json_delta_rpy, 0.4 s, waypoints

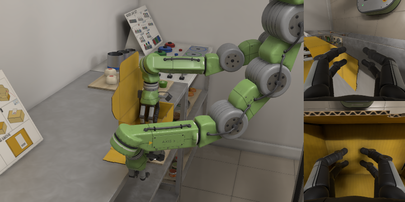R 550 -32 17, 0 -1 -100, -2 100 -1, 29, tips 19 -23 146, 18 22 146, -18 22 146, -18 -24 146. L 466 278 10, 1 -67 -74, -2 74 -67, 40, tips 18 28 146, 18 -28 146, -18 -27 146, -18 28 147. Base. Camera 114 1332 720, 28 -88 -39, -95 -31 3

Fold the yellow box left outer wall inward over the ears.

{"right": {"position": {"x": -2.1, "y": -1.2, "z": -10.3}, "rotation": {"roll": 0.4, "pitch": 0.4, "yaw": -0.2}, "grip": 0.26, "thumb": {"thumb_x": -0.1, "thumb_y": 0.9, "thumb_z": 0.1}, "index": {"index_x": 0.0, "index_y": 3.5, "index_z": 2.0}, "middle": {"middle_x": 0.0, "middle_y": 4.4, "middle_z": 1.6}, "ring": {"ring_x": 0.0, "ring_y": 2.1, "ring_z": 1.1}}, "left": {"position": {"x": 1.4, "y": -28.5, "z": -0.5}, "rotation": {"roll": 0.4, "pitch": -0.1, "yaw": 0.2}, "index": {"index_x": 0.0, "index_y": -0.4, "index_z": 0.0}, "middle": {"middle_x": 0.0, "middle_y": -0.9, "middle_z": 0.2}, "ring": {"ring_x": 0.0, "ring_y": 0.3, "ring_z": -0.8}}}
